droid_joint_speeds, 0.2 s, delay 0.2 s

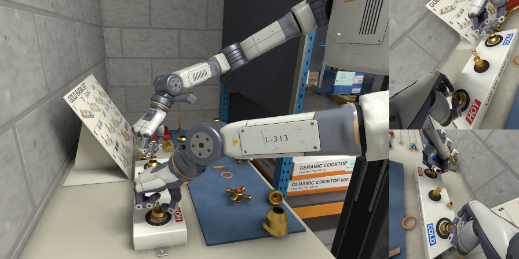R joints 54 25 -69 63 68 -44 -15, 659 -103 78, 0 0 -100, 71 71 0, 0, tips 17 36 106, 19 53 108, 7 45 67, -10 41 59, -22 40 54. L joints 54 30 -77 69 52 -33 16, 662 131 59, 7 -4 -100, -86 50 -8, 8, tips 18 -30 106, 18 -64 108, 7 -43 74, -10 -41 65, -22 -40 59. Torso joints 899. Base. Camera 680 586 416, -20 -92 -35, -98 21 2

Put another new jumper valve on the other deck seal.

[-0.12, 0.13, -0.03, 0.11, 0.15, 0.45, -0.13, 0.99, 0.000, 0.000, 0.000, 0.000, 0.000, 0.000, 0.000, 0.000, 0.000, 0.000, 0.000, 0.000, 0.000, 0.000, 0.000, -0.02, 0.10, 0.06, 0.42, -0.32, -0.24, 0.37, 0.89, -0.002, 0.015, 0.000, -0.003, -0.012, 0.003, 0.000, 0.000, 0.000, 0.000, 0.000, 0.000, -0.002, 0.005, 0.003, 0.003, 0.000, 0.000, 0.00]
